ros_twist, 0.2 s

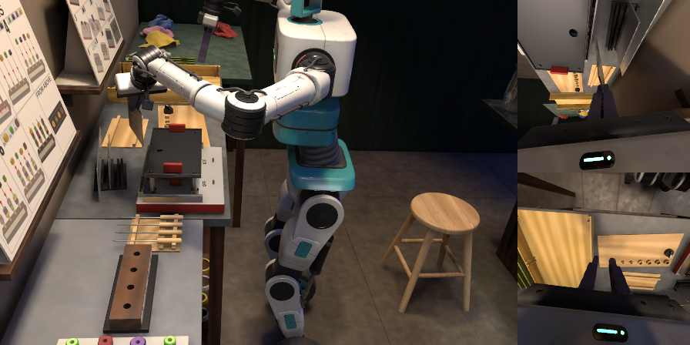R 397 -349 212, 21 0 -98, -1 100 0, 26. L 537 149 223, 31 -62 -72, 89 45 0, 2. Base. Camera 219 1464 806, -3 -86 -51, -100 0 7

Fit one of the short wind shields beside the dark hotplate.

right_twist: {linear: {x: 0.000, y: 0.000, z: 0.000}, angular: {x: 0.00, y: 0.00, z: 0.00}}
right_gripper: {position: 0.026}
left_twist: {linear: {x: -0.092, y: -0.106, z: 0.054}, angular: {x: 0.03, y: 0.06, z: 1.00}}
left_gripper: {position: 0.000}
cmd_vel: {linear: {x: 0.000, y: 0.000}, angular: {z: 0.00}}
